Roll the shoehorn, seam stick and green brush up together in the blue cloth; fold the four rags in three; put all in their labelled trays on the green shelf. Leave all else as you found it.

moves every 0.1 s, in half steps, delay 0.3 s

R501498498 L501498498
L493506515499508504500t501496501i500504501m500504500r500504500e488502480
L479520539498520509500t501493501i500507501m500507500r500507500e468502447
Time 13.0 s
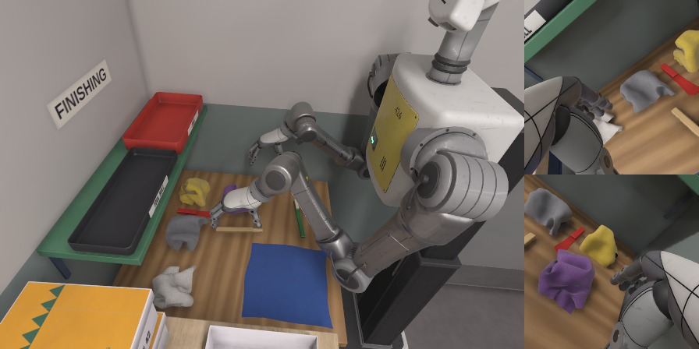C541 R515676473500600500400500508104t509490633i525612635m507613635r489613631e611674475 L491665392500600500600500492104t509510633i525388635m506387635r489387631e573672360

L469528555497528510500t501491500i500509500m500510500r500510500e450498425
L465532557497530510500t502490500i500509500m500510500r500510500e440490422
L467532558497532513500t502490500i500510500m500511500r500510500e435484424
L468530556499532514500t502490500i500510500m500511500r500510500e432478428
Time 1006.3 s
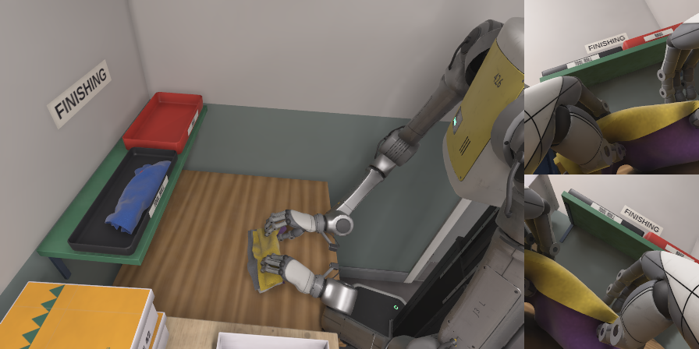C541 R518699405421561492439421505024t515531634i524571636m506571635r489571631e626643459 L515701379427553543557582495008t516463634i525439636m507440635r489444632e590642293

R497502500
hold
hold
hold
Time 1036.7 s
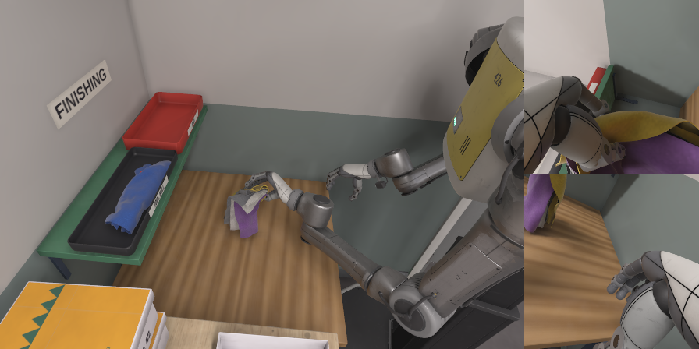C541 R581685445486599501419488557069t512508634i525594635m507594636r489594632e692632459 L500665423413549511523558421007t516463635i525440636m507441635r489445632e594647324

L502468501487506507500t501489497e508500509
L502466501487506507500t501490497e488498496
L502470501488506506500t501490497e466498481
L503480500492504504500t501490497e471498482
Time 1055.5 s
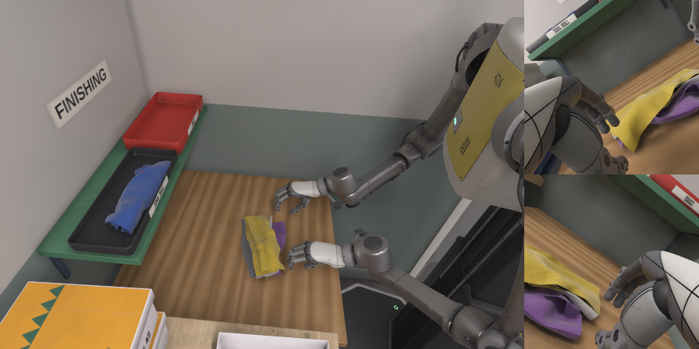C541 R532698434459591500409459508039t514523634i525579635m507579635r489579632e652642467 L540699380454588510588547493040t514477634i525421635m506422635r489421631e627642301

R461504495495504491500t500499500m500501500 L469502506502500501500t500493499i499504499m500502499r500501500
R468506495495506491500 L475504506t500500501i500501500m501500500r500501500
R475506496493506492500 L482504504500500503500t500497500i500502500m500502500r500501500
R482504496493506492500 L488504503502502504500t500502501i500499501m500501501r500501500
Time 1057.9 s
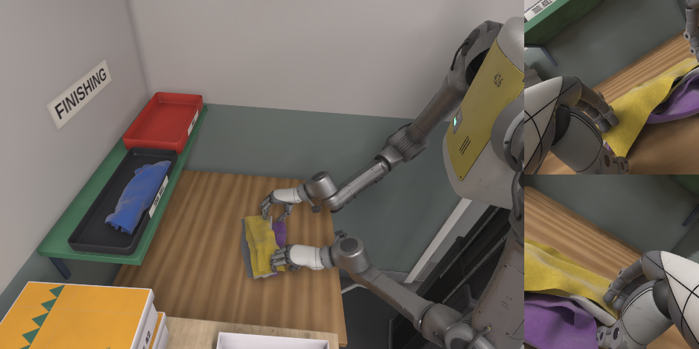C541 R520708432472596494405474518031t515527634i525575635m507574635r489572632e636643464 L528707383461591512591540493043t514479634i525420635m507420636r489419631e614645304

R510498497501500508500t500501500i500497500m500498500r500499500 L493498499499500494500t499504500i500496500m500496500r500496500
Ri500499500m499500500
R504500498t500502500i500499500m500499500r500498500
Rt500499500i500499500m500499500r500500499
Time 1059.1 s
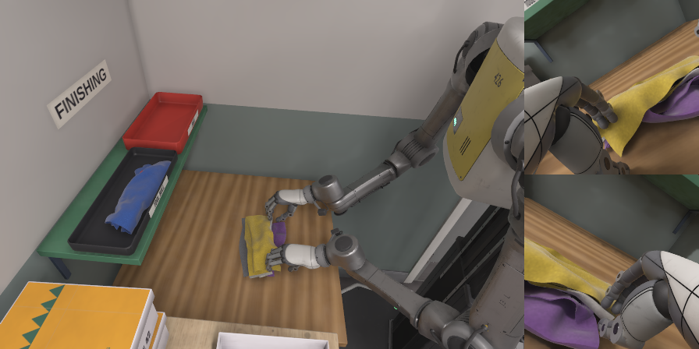C541 R523707432464593494408465518014t516537633i525566635m507568635r489565631e642645459 L526707383465593511593536493055t513485634i525414635m507413636r488413631e613646305

R504482501t500499500 L509494505504502524500
R504486501 L506498505505502522500
R504490501 L502500507505502517500
R504494501e501498508 L501502511503500510500
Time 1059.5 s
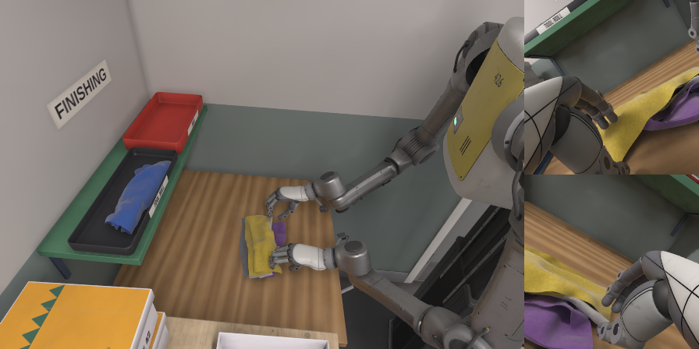C541 R523703432464593494408465518022t515532634i525570635m507570635r489570631e643644461 L528705383449585514585552493054t513484634i525414635m507414636r488413631e613645303

R504494501502500501500e499498507 L498502516502500507500
R503494502500500503500 L497502520502502507500
L494500521502502507500
R503496500 L495500519502502507500
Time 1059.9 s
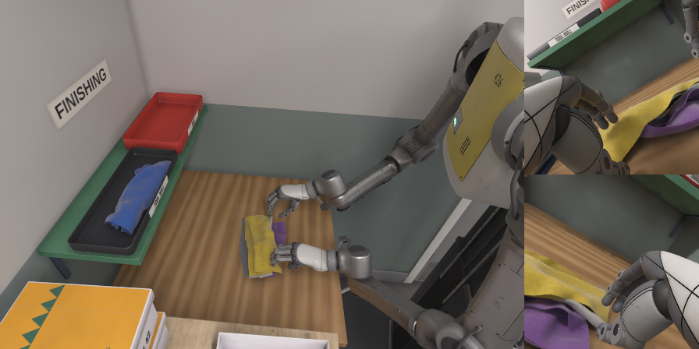C541 R524701432464593494408465518023t515532634i525570635m507570635r489571631e644644463 L528706386440579516579561494054t513484634i525414635m507414636r488413631e609645303

R504496501 L493500515502502507500
R504496501 L493502509502502507500
R504496501 L491500505
R503496500 L490500503500500503500
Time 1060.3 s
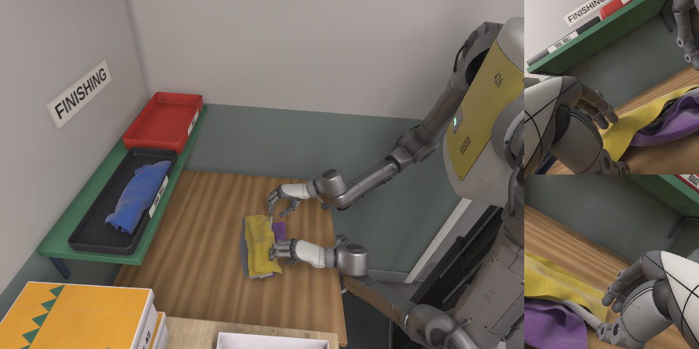C541 R524701432463593494408464518023t515532634i525570635m507570635r489571631e645644463 L526706389437576518576565494054t513484634i525414635m507414636r488413631e606646307

R503496500500500503500 L490500500
R503496500 L490498500502500501500
R504498501 L488498499
L487498500500500503500
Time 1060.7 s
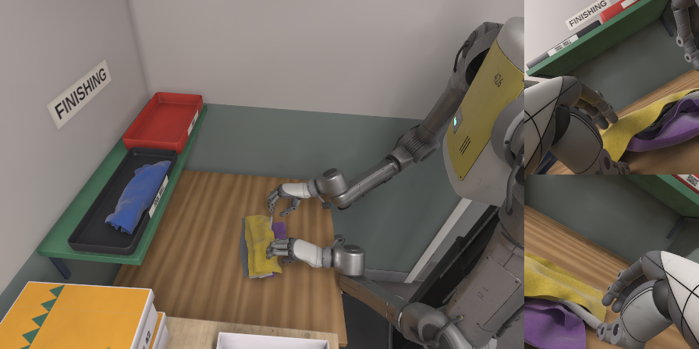C541 R525700433463593494408464518023t515532634i525570635m507570635r489571631e645643464 L524706391434573519573568494054t513484634i525414635m507414636r488413631e603646308

R503498500 L487498500
R502496501 L487498500500500503500
L487500500
R502498501 L486498502
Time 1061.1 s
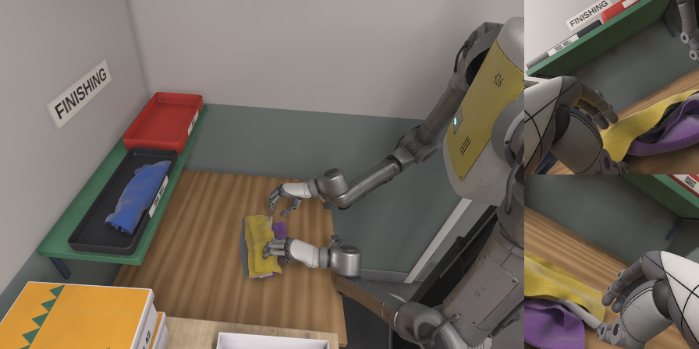C541 R525700433462592494409463518023t515532634i525570635m507570635r489571631e646643463 L521706391433572519572569494054t513484634i525414635m507414636r488413631e601646309

L492498501
hold
hold
hold
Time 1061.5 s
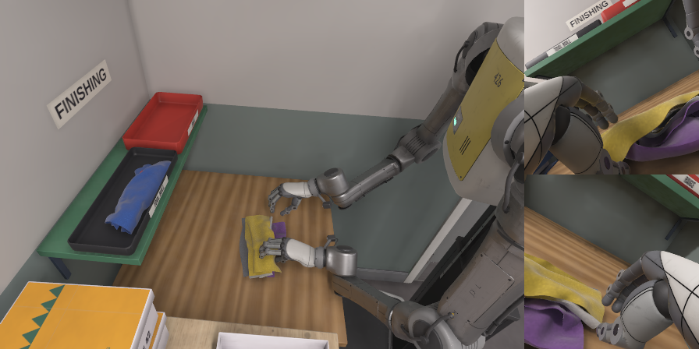C541 R525700433462592494409463518023t515532634i525570635m507570635r489571631e646643463 L518706392433571519572569495054t513484634i525414635m507414636r488413631e599646310

L501496498500500503500t500498500i500501500m500501500r500504500
L502494497t500493499i500504500m500503499r500507500
L502494497499500504500t500497500i500503500m500503500r500502500
L504494495t500496500i500503500m500502500r500503500
L504494495500500503500t500501500r500499500
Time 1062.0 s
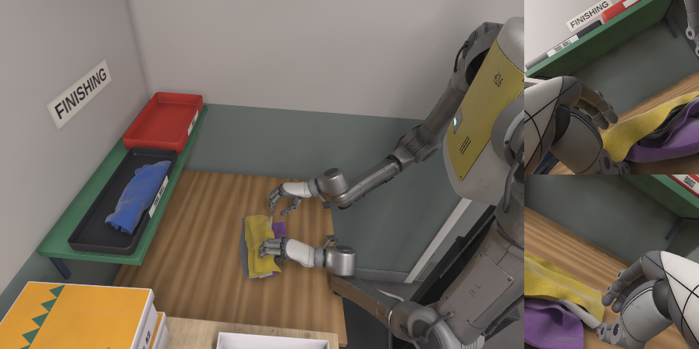C541 R525700433462592494409463518023t515532634i525570635m507570635r489571631e646643464 L518706392432571519571570495052t513483634i525415635m507415636r488416631e598646310

L504494495502500504500t500498500m500501500r500502500
L505494494t500494499i500504499m500503499r500505500
L505494494500500503500t500497500i500503500m500503500r500503500
L508494493500500503500i500501500m500501500r500503500
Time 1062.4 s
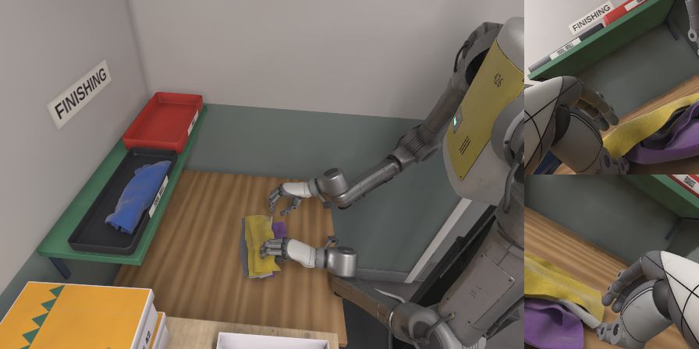C541 R525700433462592494409463518023t515532634i525570635m507570635r489571631e646643464 L518705391431569519570571494045t514479634i525419635m507417635r488418631e598646309

L509492492499500504500t500496499i500502500m500501500r500503500
L510492490499500504500t500498500i500502500m500503500r500501500
L509494489500500503500t499500500i500501500m500501500r500502500
L507496491t500497500i500502500m500501500r500502500
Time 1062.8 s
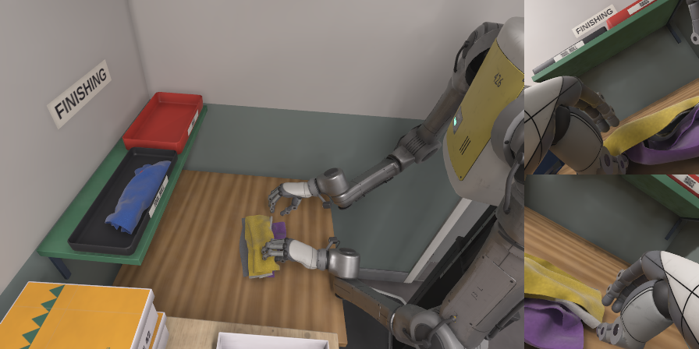C541 R525700433462592494409463518023t515532634i525570635m507570635r489571631e646643464 L519704390429568520568573495039t514476634i525421635m507420635r489422631e599646308

L504498495502500501500t500500501m500502500r500499500
Lt500498500i500501500m500501500r500501500
Lt500494499i500503500m500503500r500503500
R503498500 L503498500498500499500t500501500i500501500m500501500r500499500
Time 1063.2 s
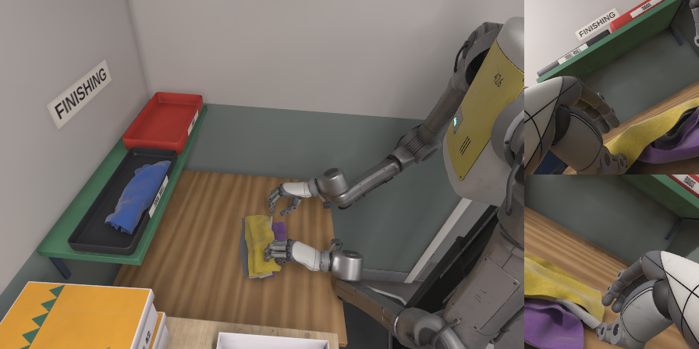C541 R525700433462592494409463518023t515532634i525570635m507570635r489571631e646643464 L520702388428566520567574495034t515473634i525424635m507422635r489425631e600646306

L510496497498500493500t500502500m500502500r500498500
L515494494498500486500r500498500
R501498498500500503500 L518492494498498483500
L518492494496498482500t500499500i500501500m500501500r500501500
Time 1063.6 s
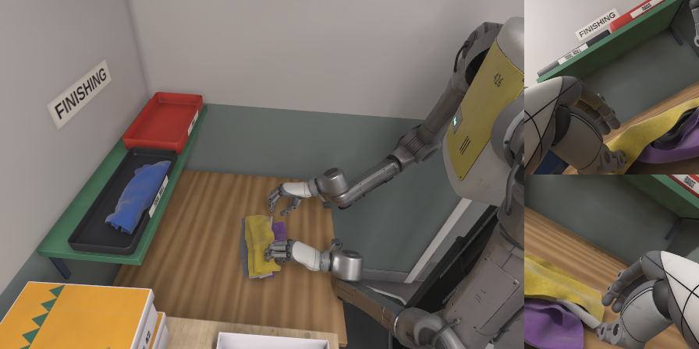C541 R525700433462592494409463518023t515532634i525570635m507570635r489571631e646643464 L520703388428566520567574495029t515470634i525426635m507424635r489426631e600646306

R501500498500500500500 L517494495496498482500t500497500
L513496493498500480500t500499500m500501500r500502500
L512496494498500480500t500498500r500501500
L511496493496498482500t500494499i500503500m500502500r500501500
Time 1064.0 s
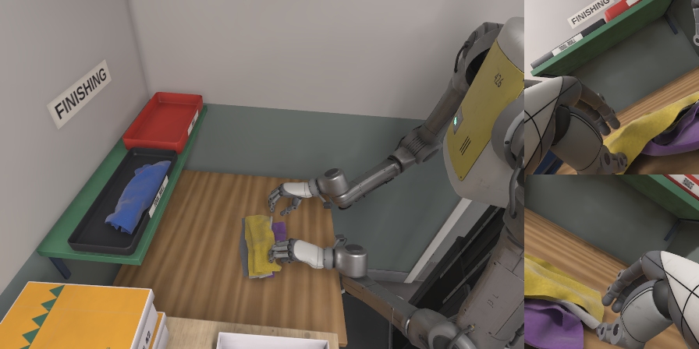C541 R525700433461592494409462518023t515532634i525570635m507570635r489571631e647644463 L524702386437576517576564494031t515473634i525426635m507425635r489425631e606646303

L508496493496498482500t500501500i500499500m500499500
L506496492496498482500t500497500i500502500m500501500r500501500
L506496492496498482500t500502501i500500501
L506500492496498482500i500501500r500501500
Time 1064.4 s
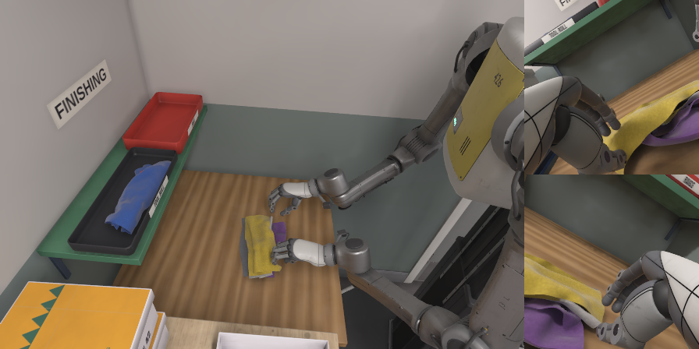C541 R525700433461592494409463518023t515532634i525570635m507570635r489571631e647644463 L526702386447583516584554493027t515470634i525427635m507427635r489426631e612645303

L502502491496500482500m500501500e494500495
L500504490498500480500i500501500m500501500r500501500e476500486
R501498498 L499506492498498480500e476500491
L501506496496498482500
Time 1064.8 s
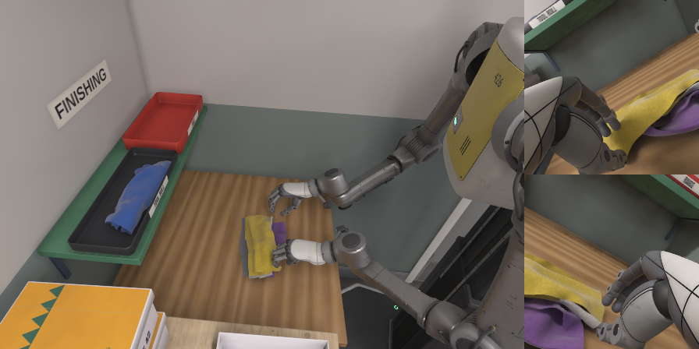C541 R525700433461592494409463518023t515532634i525570635m507570635r489571631e647644463 L528702384459590513590542493026t515470634i525428636m507427635r489427631e617645304

L500508497497500485500
L500506500499500489500
L500508500499500492500
L501508498499500492500t500499500m500501500
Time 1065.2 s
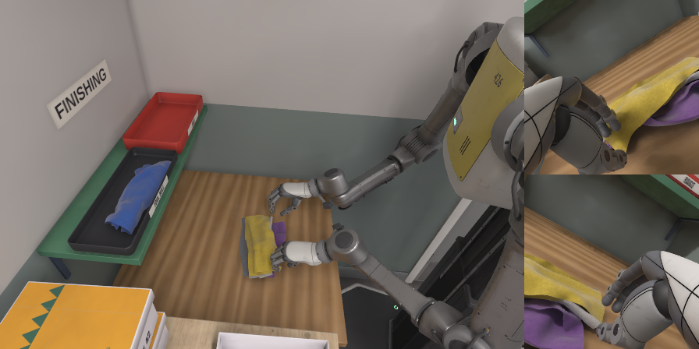C541 R525700433461592494409463518023t515532634i525570635m507570635r489571631e647643463 L528704382473596511596528493025t515470634i525429636m507428635r489428631e613645302

L500510497499500492500
L498510499499500492500
L500510500499500492500
L500510500499500492500
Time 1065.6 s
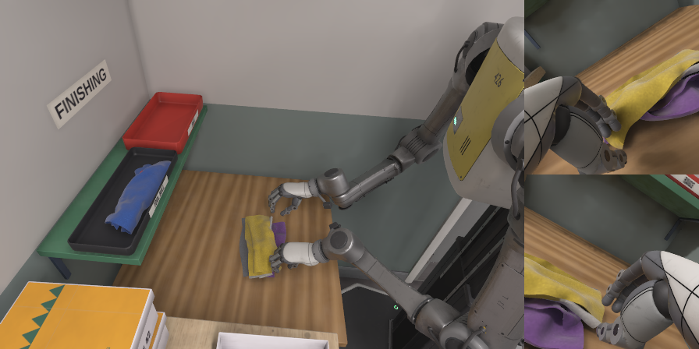C541 R525700433461592494409463518023t515532634i525570635m507570635r489571631e647643463 L528706382480597511598521492025t515470634i525429636m506429635r489428631e611645303

L500512500499500492500
L500512500500500490500r500501500
L500514500500500490500
L498512499499500492500
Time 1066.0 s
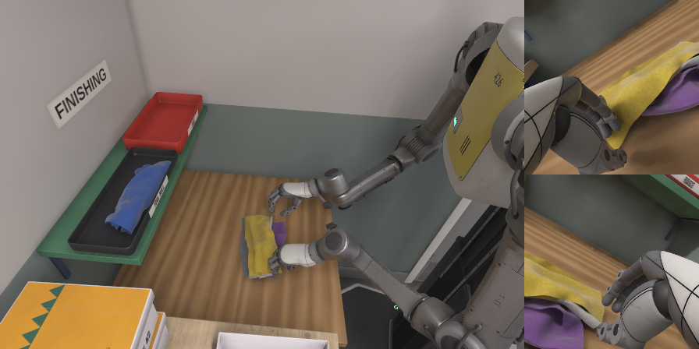C541 R525700433461592494409463518023t515532634i525570635m507570635r489571631e647643463 L528709382486599510599515492024t515469634i525429636m506429635r489428631e610646304

hold
L501502498
hold
hold
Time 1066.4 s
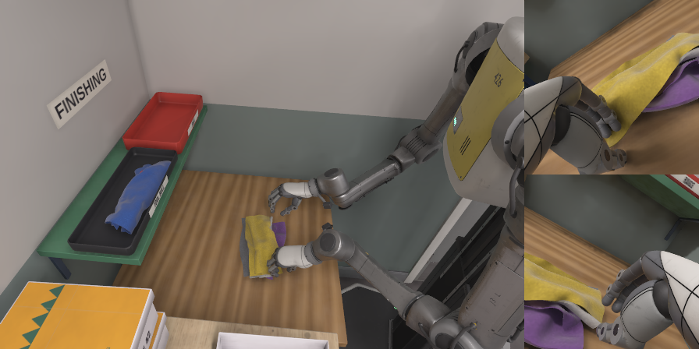C541 R525700433461592494409463518023t515532634i525570635m507570635r489571631e647643463 L528711382493599510599508492024t515469634i525429636m507429635r489429631e608646305

Lt501497500i500504500m500503501r500503500
Lt500497499i500503499m500501500r500506500
Lt501491498i500505498m500502499r500506500
Lt501486497i499507498m500503499r500504500
Lt501487496i499507498m500503499r500502500
Lt500492497
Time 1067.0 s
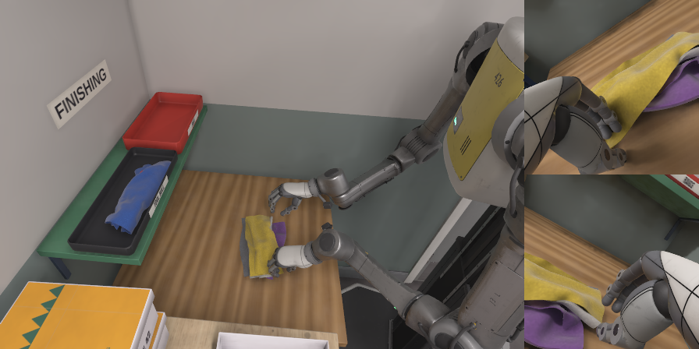C541 R525700433461592494409463518023t515532634i525570635m507570635r489571631e647643463 L528711382493599509599508492021t515469634i525431636m507431636r489431631e607646306

Lt498508503i501495502m500499501
Lt498509504i501497502m500502501
Lt498506502i501497501m500499501r500501500
Lt500502501i500499501m500500501r500499500
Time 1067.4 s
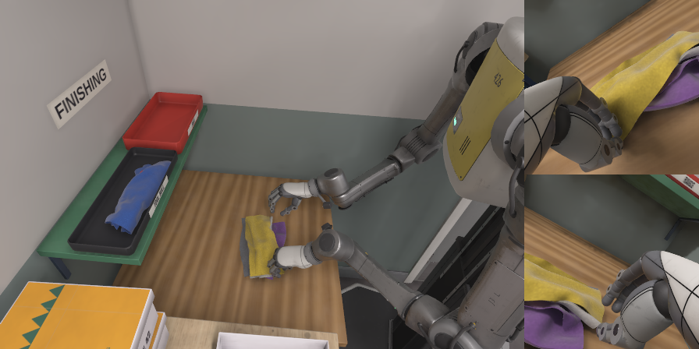C541 R525700433461592494409463518023t515532634i525570635m507570635r489571631e647643463 L528712382493599509599508492001t518454630i524439633m507434634r489436631e607646306

Lt500501500r500500499
Lt500495499i500502500m500501500r500503500
Lt501490497i499506498m500503499
Lt501487496i499507497m500504498
Lt500491497
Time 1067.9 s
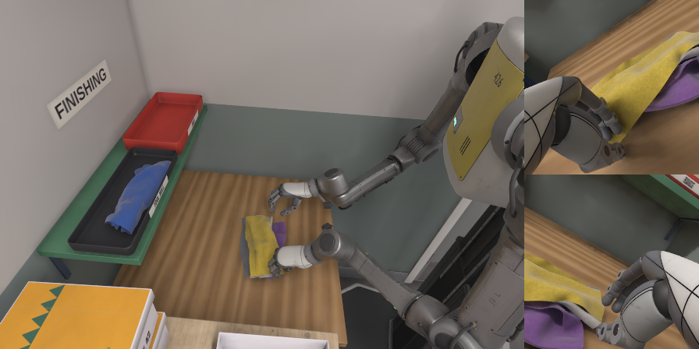C541 R525700433461592494409463518023t515532634i525570635m507570635r489571631e647643463 L528712382493599509599508492011t517462634i525434636m507434635r489436631e607646306

Lt499507503i501499502m500501501r500503500
Lt499506504m500502502r500505500
Lt499504502i501501501r500505500
Lt500498501i500505500m500504500r500506500
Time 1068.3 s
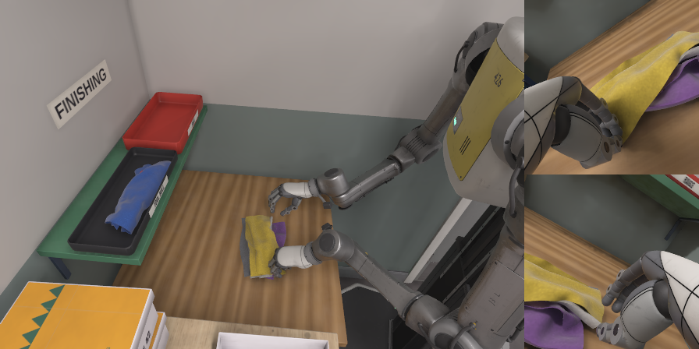C541 R525700433461592494409463518023t515532634i525570635m507570635r489571631e647643463 L528712382493599509599508492000t518452631i524440634m507438634r489439631e607646306

Lt500497501i500505500m500505500r500505500
Li500505500m500505500
Lt501495500i500506499m500505500
Li500507498m500506499
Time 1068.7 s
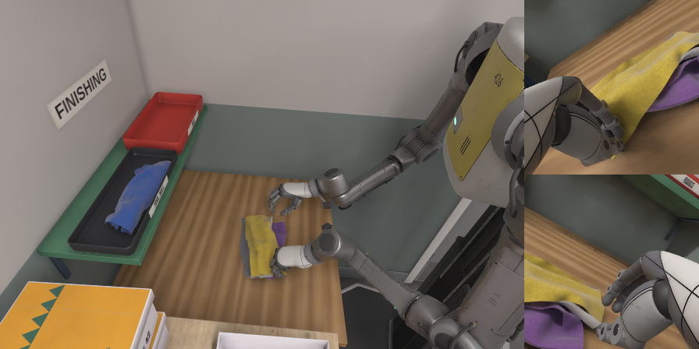C541 R525700433461592494409463518023t515532634i525570635m507570635r489571631e647643463 L528712382493599509599508492000t518456634i525440636m507440635r489445632e607646306

Lt501492497i499505498m500502499
Lt502486495i497508497m500503498
Lt502482493i496510496m499504497
Lt502483494m499504498
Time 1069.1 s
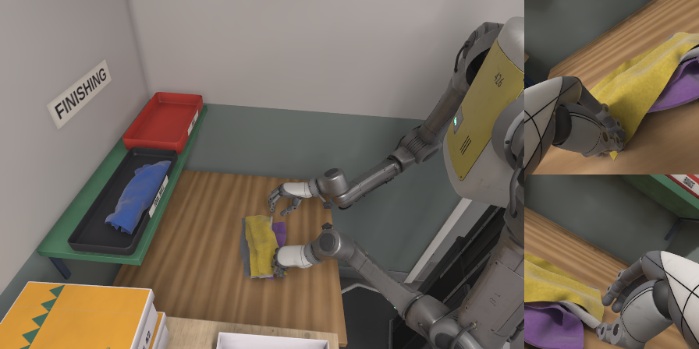C541 R525700433461592494409463518023t515532634i525570635m507570635r489571631e647643463 L528711382493599509599508492000t518454636i526445636m507447636r489449632e607646305

Lt502484494
Lt502484494
Lt502484494
Lt502484494
Lt502484494
Lt502484494
Lt502484494
Lt502484494
L503498500t502484495
L504496498501500506500t502484495
L506492499501500508500t502484494
L507490501501500508500t502484494
L507488501501500508500t502484494i498512496
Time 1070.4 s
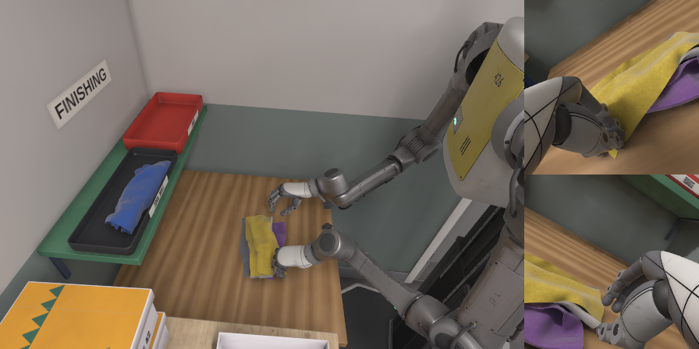C541 R525700433461592494409463518023t515532634i525570635m507570635r489571631e647643463 L528712382493599509599508492000t518452635i525443636m506447635r489449632e607646305

L507486498500500510500t502484494
L505484497501500511500t502485494
L504484498501500511500t502484494
L506484499500500513500t500503500i498501499m501498501r500496500
